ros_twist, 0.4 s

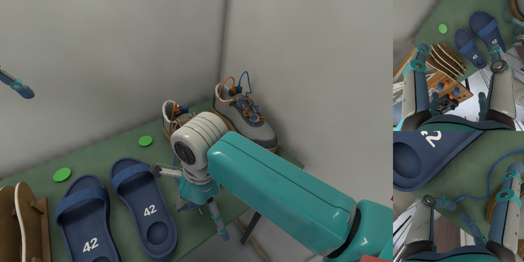R 299 -168 37, 1 0 -100, -2 -100 0, 15, tips 0 -15 112, 95 0 110, 0 14 111, -94 0 110. L 479 88 312, 0 0 -100, 0 -100 0, 126, tips 0 73 123, 73 0 123, 0 -73 123, -73 0 123. Base. Head -36 44. Camera 142 -48 463, 58 -42 -70, -59 -81 0

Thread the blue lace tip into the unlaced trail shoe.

right_twist: {linear: {x: 0.009, y: -0.004, z: -0.016}, angular: {x: 0.00, y: 0.00, z: -0.09}}
right_gripper: {position: 0.016}
right_thumb: {thumb_x: 0.000, thumb_y: 0.000, thumb_z: 0.000}
right_index: {index_x: 0.000, index_y: 0.000, index_z: 0.000}
right_middle: {middle_x: 0.000, middle_y: 0.000, middle_z: 0.000}
right_ring: {ring_x: 0.000, ring_y: 0.000, ring_z: 0.000}
left_twist: {linear: {x: 0.000, y: 0.000, z: 0.000}, angular: {x: 0.00, y: 0.00, z: 0.00}}
left_gripper: {position: 0.126}
left_thumb: {thumb_x: 0.000, thumb_y: 0.000, thumb_z: 0.000}
left_index: {index_x: 0.000, index_y: 0.000, index_z: 0.000}
left_middle: {middle_x: 0.000, middle_y: 0.000, middle_z: 0.000}
left_ring: {ring_x: 0.000, ring_y: 0.000, ring_z: 0.000}
cmd_vel: {linear: {x: 0.000, y: 0.000}, angular: {z: 0.000}}
head: {pan: 0.00, tilt: 0.00}
